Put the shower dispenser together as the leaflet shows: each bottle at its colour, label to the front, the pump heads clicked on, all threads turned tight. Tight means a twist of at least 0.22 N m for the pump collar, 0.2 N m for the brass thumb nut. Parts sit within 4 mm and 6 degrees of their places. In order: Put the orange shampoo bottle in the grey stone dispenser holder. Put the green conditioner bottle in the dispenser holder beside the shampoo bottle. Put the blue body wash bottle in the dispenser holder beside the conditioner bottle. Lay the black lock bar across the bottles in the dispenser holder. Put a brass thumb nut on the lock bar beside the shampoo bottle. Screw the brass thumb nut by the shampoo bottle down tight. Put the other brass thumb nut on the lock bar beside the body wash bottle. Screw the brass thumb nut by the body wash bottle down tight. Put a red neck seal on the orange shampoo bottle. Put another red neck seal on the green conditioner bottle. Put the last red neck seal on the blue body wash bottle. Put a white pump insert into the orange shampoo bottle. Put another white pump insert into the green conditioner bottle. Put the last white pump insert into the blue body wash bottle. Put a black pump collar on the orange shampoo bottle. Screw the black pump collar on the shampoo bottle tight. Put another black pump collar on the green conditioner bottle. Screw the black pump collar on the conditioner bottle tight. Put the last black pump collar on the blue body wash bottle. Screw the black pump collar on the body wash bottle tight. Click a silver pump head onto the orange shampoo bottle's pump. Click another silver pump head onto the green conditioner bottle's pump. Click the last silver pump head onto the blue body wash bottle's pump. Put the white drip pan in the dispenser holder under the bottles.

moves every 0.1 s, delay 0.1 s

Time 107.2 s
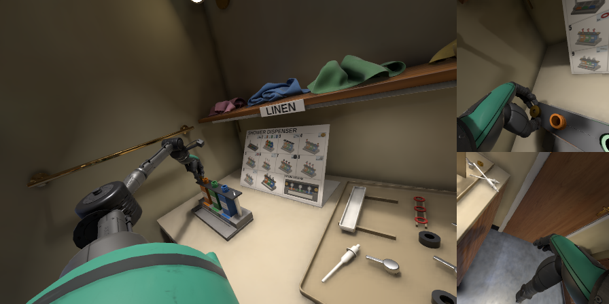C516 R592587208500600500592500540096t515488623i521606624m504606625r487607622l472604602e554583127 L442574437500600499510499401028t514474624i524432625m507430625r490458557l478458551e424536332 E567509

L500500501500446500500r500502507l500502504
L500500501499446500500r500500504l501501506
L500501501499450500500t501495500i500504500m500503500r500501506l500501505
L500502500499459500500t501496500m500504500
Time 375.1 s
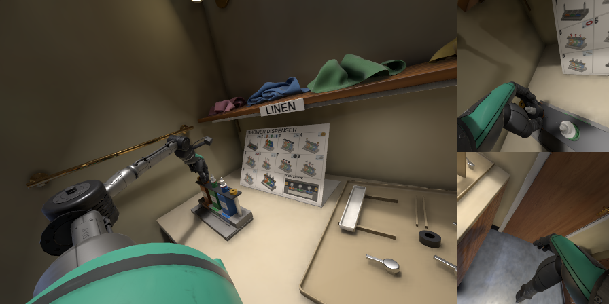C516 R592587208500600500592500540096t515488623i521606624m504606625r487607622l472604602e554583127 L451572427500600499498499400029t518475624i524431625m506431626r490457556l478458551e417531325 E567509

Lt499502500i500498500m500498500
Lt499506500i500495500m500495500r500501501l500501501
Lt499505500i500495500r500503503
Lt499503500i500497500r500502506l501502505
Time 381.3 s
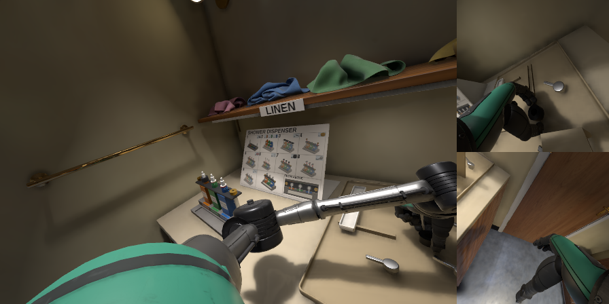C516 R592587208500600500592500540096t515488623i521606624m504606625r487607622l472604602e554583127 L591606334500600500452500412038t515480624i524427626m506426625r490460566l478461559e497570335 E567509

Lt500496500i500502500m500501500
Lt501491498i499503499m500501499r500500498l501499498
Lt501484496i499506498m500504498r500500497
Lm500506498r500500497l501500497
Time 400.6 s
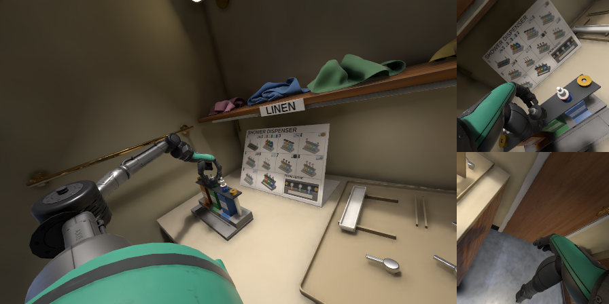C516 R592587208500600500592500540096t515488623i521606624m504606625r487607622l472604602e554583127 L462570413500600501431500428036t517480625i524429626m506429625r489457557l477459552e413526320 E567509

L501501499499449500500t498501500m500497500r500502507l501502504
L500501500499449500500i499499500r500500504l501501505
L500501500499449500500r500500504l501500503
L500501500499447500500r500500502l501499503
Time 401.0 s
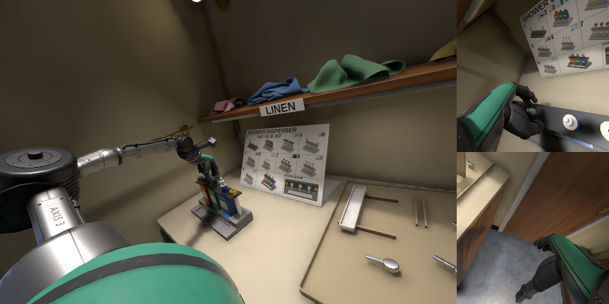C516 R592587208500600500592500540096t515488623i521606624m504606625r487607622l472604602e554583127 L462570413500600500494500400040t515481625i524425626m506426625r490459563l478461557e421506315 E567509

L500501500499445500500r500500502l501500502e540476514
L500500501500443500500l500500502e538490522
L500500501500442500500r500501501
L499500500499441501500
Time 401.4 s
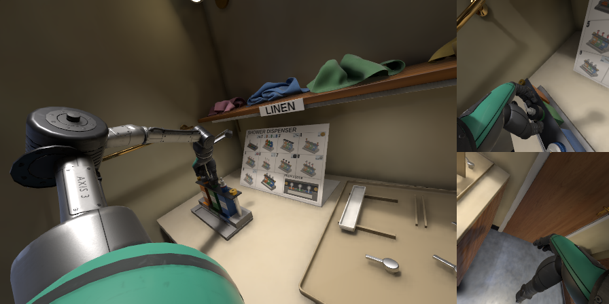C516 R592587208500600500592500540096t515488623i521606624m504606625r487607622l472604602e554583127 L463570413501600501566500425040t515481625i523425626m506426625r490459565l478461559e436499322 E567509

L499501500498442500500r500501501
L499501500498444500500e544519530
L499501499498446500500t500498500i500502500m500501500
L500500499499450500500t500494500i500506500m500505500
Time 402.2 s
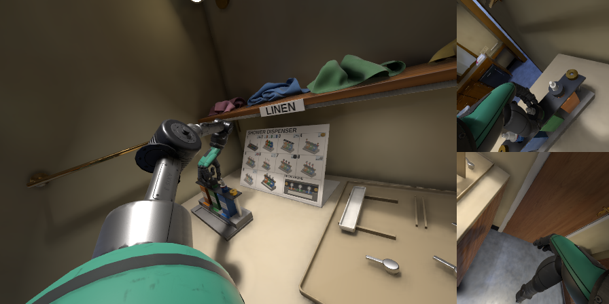C516 R592587208500600500592500540096t515488623i521606624m504606625r487607622l472604602e554583127 L463570413501600501589499546028t515476625i524433626m506432626r490460566l478461560e466518342 E567509

Lt501492498i500503499m500502499r500500499l501500499
L499500500500502500500t502485496i499506498m500505498r500500497l501500497
Lt502481494i499508497m500507497
L499500500t502482495r500500497l501500497
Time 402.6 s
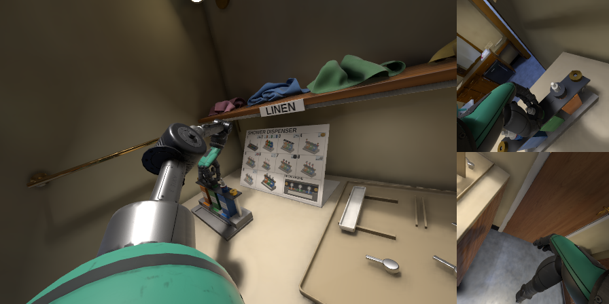C516 R592587208500600500592500540096t515488623i521606624m504606625r487607622l472604602e554583127 L463570413500600500590499545026t515474625i524433625m506432625r490460563l479460557e466518342 E567509

Lt502481495i499510498m500509498r500500497l501500498
L500500500500508500500m500508498l500500498
L500500500501525500500r500500497l500500498e482473487
L500500500501539500500m500508497l500500498
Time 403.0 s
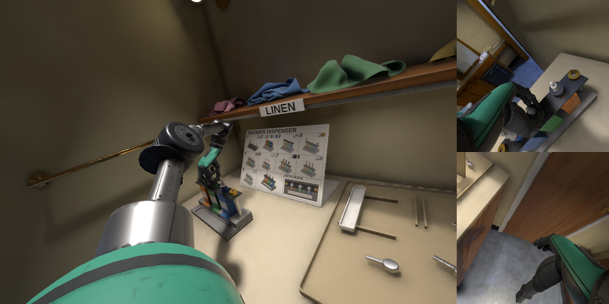C516 R592587208500600500592500540096t515488623i521606624m504606625r487607622l472604602e554583127 L462570413500600501597500524026t515474624i524434626m506433625r490460560l479460554e463514340 E567509

L500500499501548500500r500499497l500499498
L500500500501553500500e462468472
L500500500501555499500
L500499499501555500500t501482495i498509497r500499499l500499498
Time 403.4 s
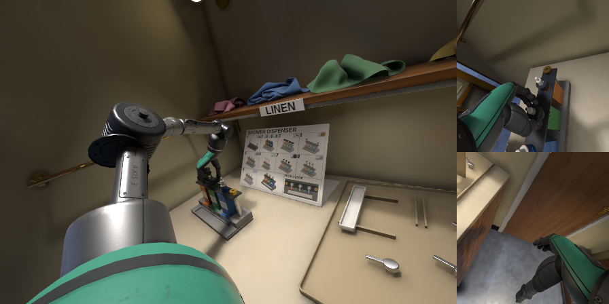C516 R592587208500600500592500540096t515488623i521606624m504606625r487607622l472604602e554583127 L462570413500600501592500461026t516474625i524434626m506433625r490459558l478459553e448501329 E567509

L501499500501556500500e458489471
L501499500501556500500
L501499500501556499500r500499499
L501498500501555499500
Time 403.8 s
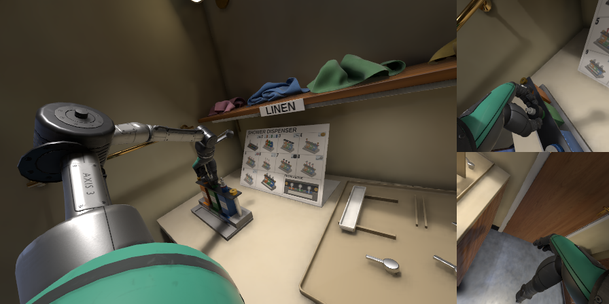C516 R592587208500600500592500540096t515488623i521606624m504606625r487607622l472604602e554583127 L462571413500600500529500404026t516474625i524434625m506433625r490458556l478459551e430500318 E567509

L500498500501553499500
L500498501502551500500
L500497501502550500500
L500496501502549500500
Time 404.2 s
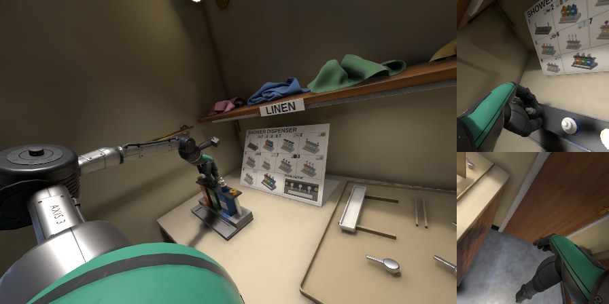C516 R592587208500600500592500540096t515488623i521606624m504606625r487607622l472604602e554583127 L462571413500600500468500405026t516474625i524434625m506433625r490458556l478459551e415514316 E567509

L500496501501550499500
L500496501501553500500
L501496501501556500500
L501495501501557500500
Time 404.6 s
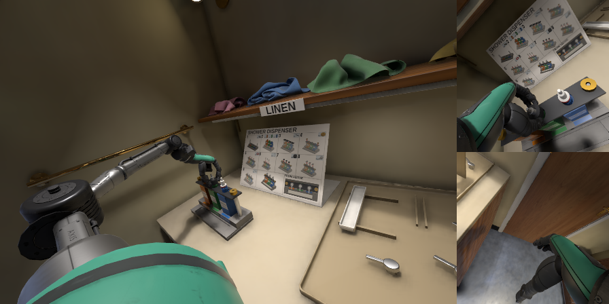C516 R592587208500600500592500540096t515488623i521606624m504606625r487607622l472604602e554583127 L462572413499600501409499459026t518475625i524434625m506434625r490458556l478459551e416531324 E567509

L501495501501549499500t498488498i499506499m500504499
L501496500500532498500t499498500i500501500m500501500
L500496499500507499500t498500500i500499500m500498500
L500497499499476501500t498500499m500497500
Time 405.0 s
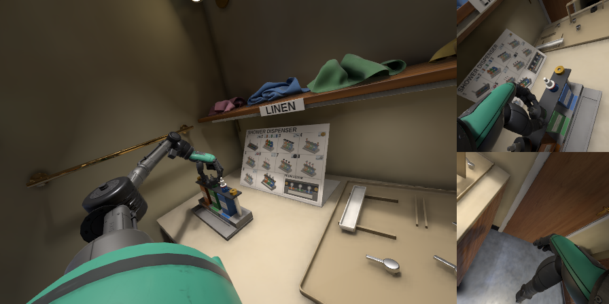C516 R592587208500600500592500540096t515488623i521606624m504606625r487607622l472604602e554583127 L462571413501600501400501493029t520477626i524433626m506434625r490458556l478459551e426536334 E567509

L499498499498454501500t498500499i500498500m500496500
L500500498498444500500t499501499i500497499m500497500
L500500498499443499500t499504500i500494500m500494500r500501502l500501502e476463464
L501501498499445499500t499504500r500501504l500501503
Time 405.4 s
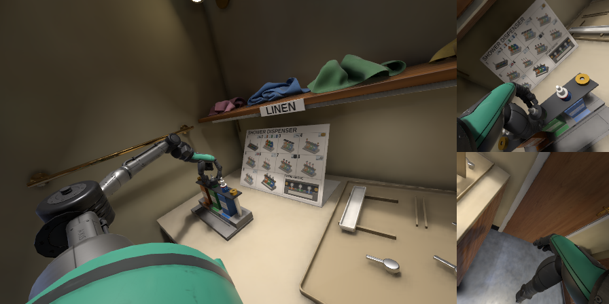C516 R592587208500600500592500540096t515488623i521606624m504606625r487607622l472604602e554583127 L462571413500600500428500431035t517480625i524429625m506429625r490458557l478459551e414527321 E567509

L501501499499448500500t498502500l501502506
L501501499499449500500r500501506l501500504
L500501499500450500500t499499500l500500502
L500501500500448500500r500501505l500500502
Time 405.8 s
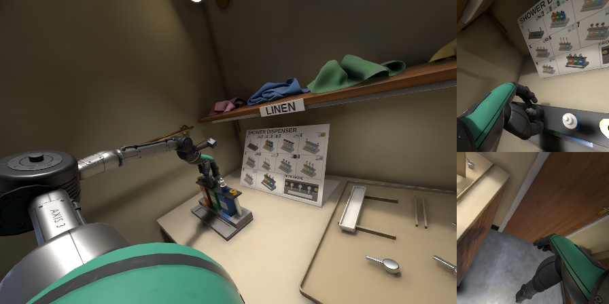C516 R592587208500600500592500540096t515488623i521606624m504606625r487607622l472604602e554583127 L462571413500600500499500400040t515481625i524426626m506426625r490460564l478460556e420507315 E567509

L500501500499445500500r500500502e547466511
L500500501499442500500r500500502
L499500500499442501500l500500502
L499500500499442501500
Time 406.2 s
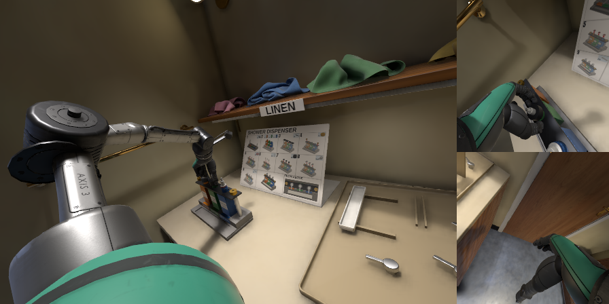C516 R592587208500600500592500540096t515488623i521606624m504606625r487607622l472604602e554583127 L462570413500600501570500429040t515481625i524426626m506426625r490460566l478460559e438497321 E567509

L499501500499442500500e545512530
L499501500499442500500
L500501500498442500500t500498500i500502500
L500500499498445499500t500494500i500506500m500506501l501501500
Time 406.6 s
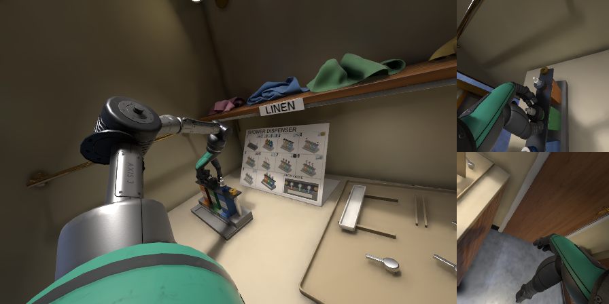C516 R592586208500600500592500540096t515488623i521606624m504606625r487607622l472604602e554583127 L462570413500600502600500491039t515481625i524426626m506426625r490460566l478460559e455504333 E567509

L498501499498450499500m500510501
L498500499499459499500t500494500i500506500m500505500
L498500499499477499500t500498500i500505500m500502499
L500500500499494499500t501492498i499503499m500503498r500500499
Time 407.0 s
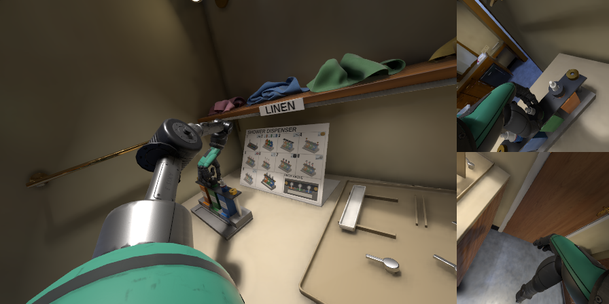C516 R592586208500600500592500540096t515488623i521606624m504606625r487607622l472604602e554583127 L462570413500600501589499546029t514477625i524433626m506432626r490460566l479461560e466517341 E567509

Lt502486496i499505498m500507497r500500497l500500498
L499500500500501500500m500506498l501500497
Lt502487497i499507498m500507498r500500497
Lr500500497l501499497
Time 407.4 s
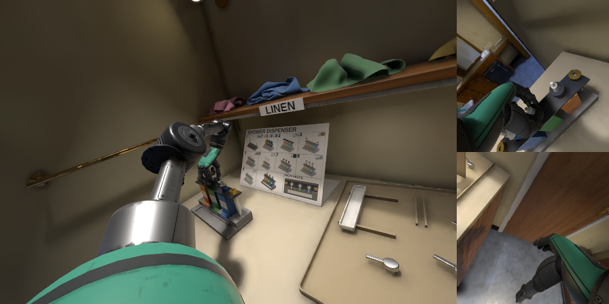C516 R592586208500600500592500540096t515488623i521606624m504606625r487607622l472604602e554583127 L462570413500600501590499544027t515475624i524433625m506432625r490460563l479461557e466518341 E567509

Lr500500497
L500499500500511500500i499506499r500500497l500500498e497484493
L500499500501529500500r500500497l500500498
L500499499501543500500
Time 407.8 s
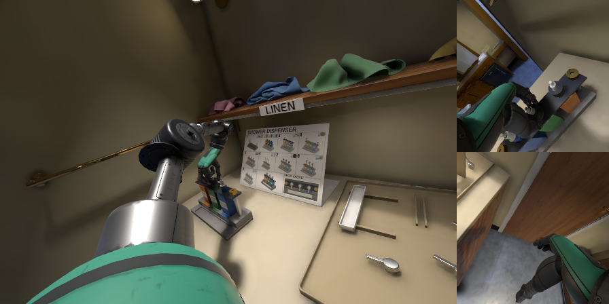C516 R592587208500600500592500540096t515488623i521606624m504606625r487607622l472604602e554583127 L462571413500600501596500528027t515475624i524433625m506433625r491460560l479461554e463512339 E567509

L500499499501551500500r499499498l500499498e465462473
L500499500501554500500t501485496i499508498r499499498
L501499500501556500500t501483496m500507498
L501499500501556500500t501481495i499509497r500499499l500499499e459482470
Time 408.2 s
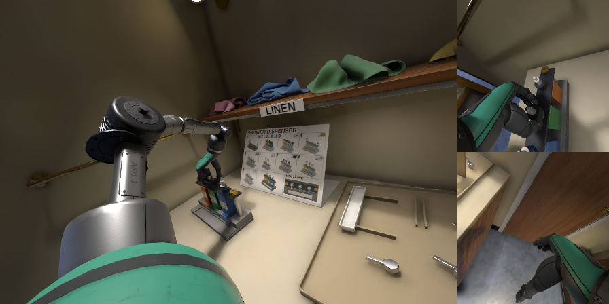C516 R592587208500600500592500540096t515488623i521606624m504606625r487607622l472604602e554583127 L462571413500600500585500447026t516475624i524433625m506433625r490460557l479460552e448499328 E567509

L501499500501556499500
L501499500501555499500m500508497r500499499l500499499
L501498500501555499500t500482495i498509498r500499499e455510477
L501498500501555500500
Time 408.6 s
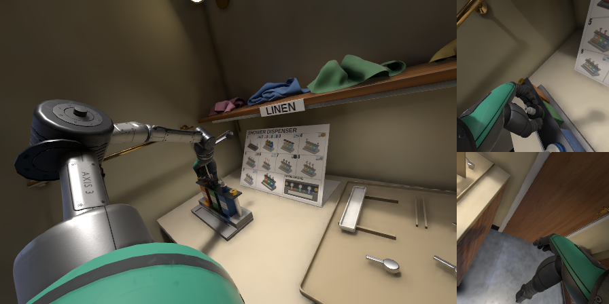C516 R592587208500600500592500540096t515488623i521606624m504606625r487607622l472604602e554583127 L462571413500600500533500406026t516475624i524433625m506433625r490459556l478458551e431499318 E567509

L501497500502553500500
L501497500502551499500r499498499
L500496500501549499500
L500496500501549500500
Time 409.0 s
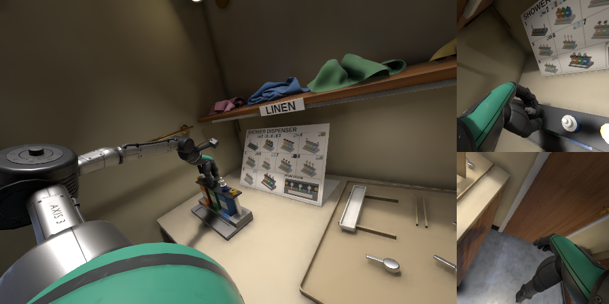C516 R592587208500600500592500540096t515488623i521606624m504606625r487607622l472604602e554583127 L462572413500600500464500407026t516475624i524433626m506433625r490457556l478458551e415514315 E567509

L500496501502551500500
L501495501502554500500
L501495501501556499500
L500495501501557500500t498483496i499508498m500506498
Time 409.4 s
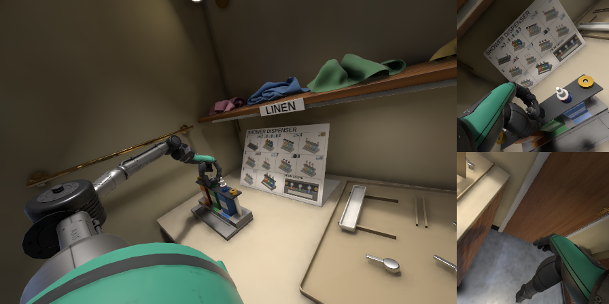C516 R592587208500600500592500540096t515488623i521606624m504606625r487607622l472604602e554583127 L462572413500600500411500455026t518475624i524433626m507434625r489457556l478458551e417532325 E567509

L500495500501545499500t498492498i499504499m500503499
L501496499501526499500t499500500i499500500m500499500
L500496499500497500500t498501500i500499500m500498500
L500497499499468501500t498501500i500498500m500497500
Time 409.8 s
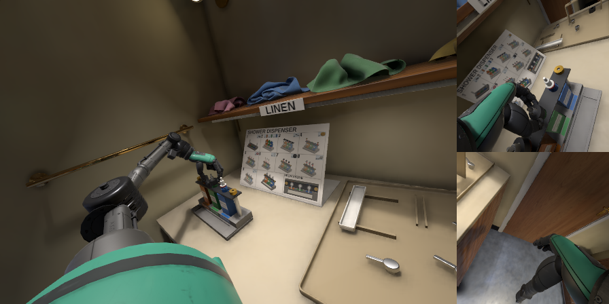C516 R592587208500600500592500540096t515488623i521606624m504606625r487607622l472604602e554583127 L462571413501600502400501491030t518478625i524432626m507434625r489457556l478458551e425536333 E567509

L499499498498449501500t499500499i500497500m500497500
L499501497498443500500t500502499i500496500m500496500
L500501498499444499500t500504500i500494500m500494500r500501502l500501501e482459467
L501501499499446499500t499503500r500502506l501502505
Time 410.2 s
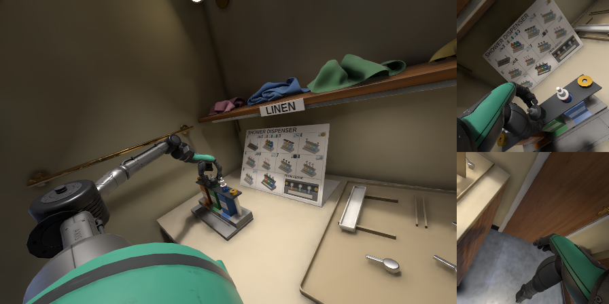C516 R592587208500600500592500540096t515488623i521606624m504606625r487607622l472604602e554583127 L462571413500600500439501421039t517481624i524427626m507427625r490457557l478459552e413525320 E567509

L501501499499449500500t499501500r500502504l500501504
L500501499499451500500t499499500r500501506l501502504
L500501500500451501500t499499500i500500499r500501505l501502503
L500501500499448501500r500501505l501501503e540463506
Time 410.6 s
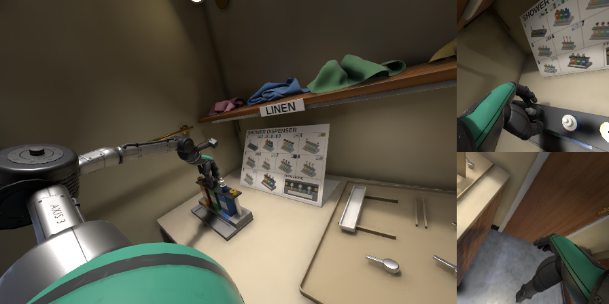C516 R592587208500600500592500540096t515488623i521606624m504606625r487607622l472604602e554583127 L462571413500600500495500400040t516481624i524425626m507426625r490459563l479461557e422504315 E567509

L500501500499445500500r500500502e539479514
L499500500500443500500r500500501
L499500500500442501500l500500501
L500500500499442501500
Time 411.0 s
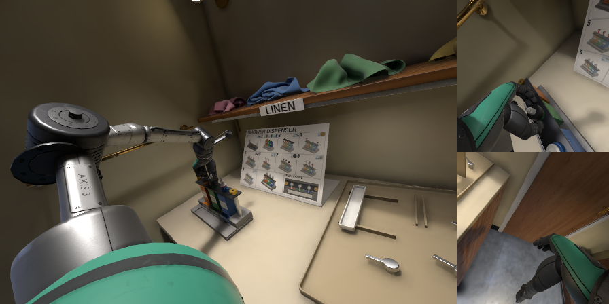C516 R592587208500600500592500540096t515488623i521606624m504606625r487607622l472604602e554583127 L462571413500600501573501432040t515481624i524425625m507426625r490460566l479462559e438498322 E567509

L500501500498442500500
L499501500498443500500e541521531
L498501499498445500500t500499500m500501500e543524528
L499500499498450500500t500493500i500505500m500507500
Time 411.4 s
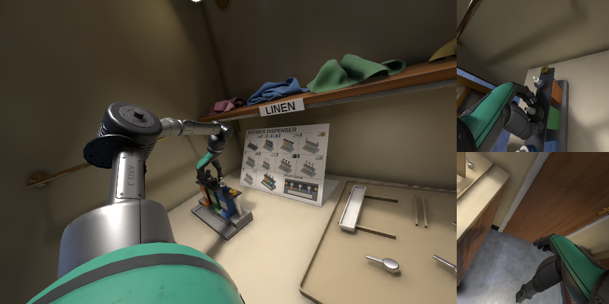C516 R592587208500600500592500540096t515488623i521606624m504606625r487607622l472604602e554583127 L462571413500600501600500494040t515481624i524425625m507426625r490460566l478462559e455505334 E567509

L499501500499454499500t500490500i500511500m500505500
L499500500499460499500t500496500m500505500
L498501500499476500500t500501500i500504500m500505500
L499501499499493500500t502494499i499500500m500503499
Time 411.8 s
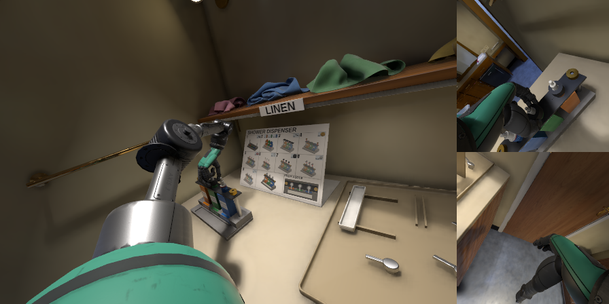C516 R592587208500600500592500540096t515488623i521606624m504606625r487607622l472604602e554583127 L462571413500600500589500546029t514477625i524434625m507432626r490460566l478462559e466518341 E567509

Lt502486497i499501499m499504498r500500497l501499498
L500499500500502500500t502482496i499503499m499505498
Lt501482495i499505498m499506497r500500497l501499497
Lm500507497r500500497
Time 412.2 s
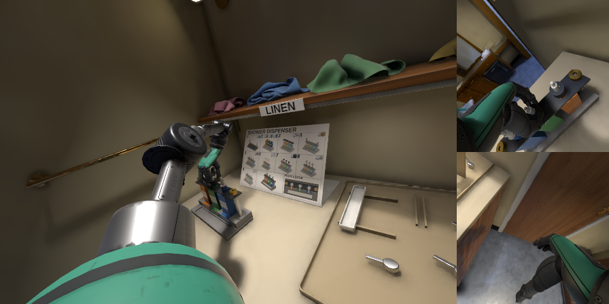C516 R592587208500600500592500540096t515488623i521606624m504606625r487607622l472604602e554583127 L462571413500600500590500545027t515474624i523433625m506432625r490460563l479461557e466518341 E567509

Lt501489497i500503499m500505498l500500498
L499499499501510499500t501483495i499507498m500509497r500500497l500500498e494484495
L500499499501527499500t502477493i499510498m500511497l500499498
L500499499501541500500r500499497l500499498
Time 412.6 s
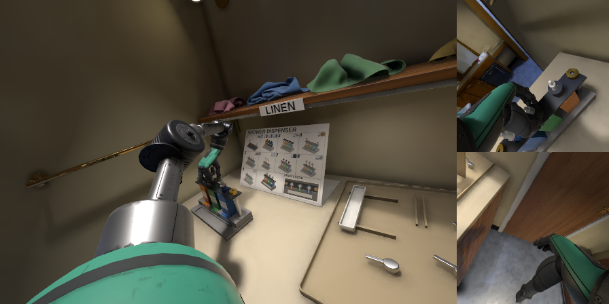C516 R592587208500600500592500540096t515488623i521606624m504606625r487607622l472604602e554583127 L462571413501600501597499522026t516473624i523433625m506432625r490460560l479460554e463512339 E567509

L500499499501550500500t501474491i499511497m500512496l500499498e467463474
L500499500501554500500t501471490i499513497m499514495r500499498l500499498
L500499499501556500500t502469488i498514496m499515494r500499498
L500499499501557500500l500499499e458481470
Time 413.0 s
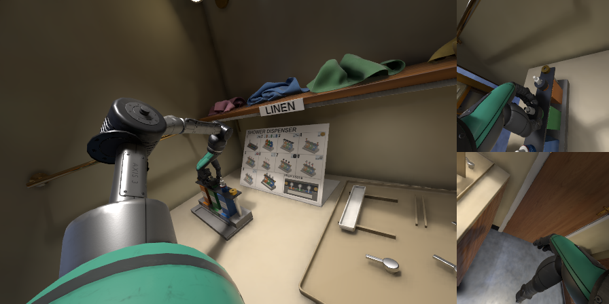C516 R592587208500600500592500540096t515488623i521606624m504606625r487607622l472604602e554583127 L462571413500600500586500449025t516473624i523433625m506432625r490458557l478459551e448499328 E567509

L500499500501557500500t502471489i498512496m500514495r500499499
L500498500501557500500t501473490i499511496m500513495r500499499
L500498500501556499500t501475491i499511497m500512496
L500498500501554499500t501473490m500513495e456519482
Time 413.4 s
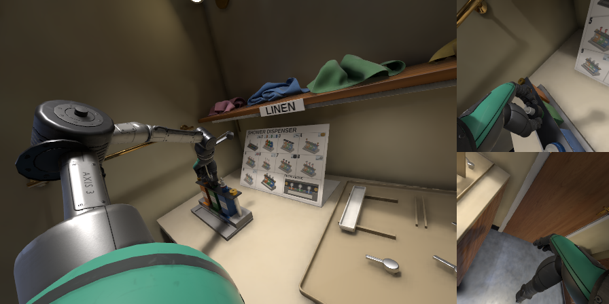C516 R592587208500600500592500540096t515488623i521606624m504606625r487607622l472604602e554583127 L462572413500600500533500406025t516473624i523433625m506432625r490457556l478458551e430499318 E567509

L500497501502541499500t501468487i498514495m500516493
L500497501502526499500t502467487i498515495
L500497502501517500500
L500497502500514500500
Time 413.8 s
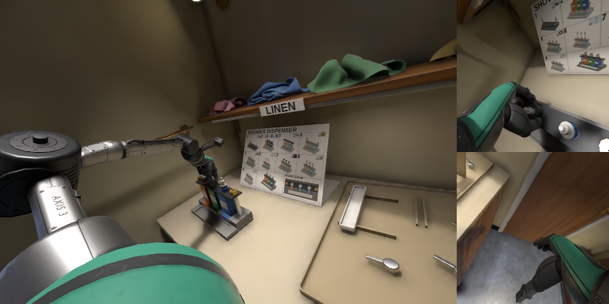C516 R592587208500600500592500540096t515488623i521606624m504606625r487607622l472604602e554583127 L462572413500600501489501401025t515473624i523434625m506432625r490457556l478458551e420506315 E567509

L500496501500514499500
L500496501500514499500
L500496501501515499500
L500496501501515500500
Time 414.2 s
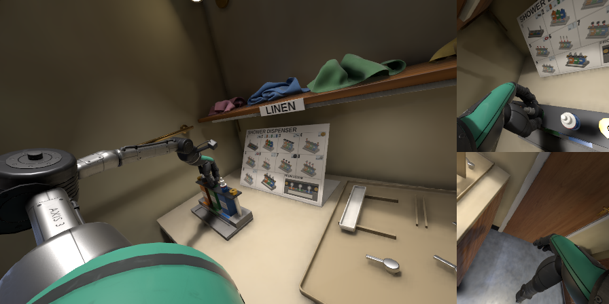C516 R592587208500600500592500540096t515488623i521606624m504606625r487607622l472604602e554583127 L462572412500600500469500405025t515473624i523434625m506432625r490457556l478458551e416512315 E567509

L500496501501514500500
L501496502500514499500
L501495502500514499500
L500495502500515499500
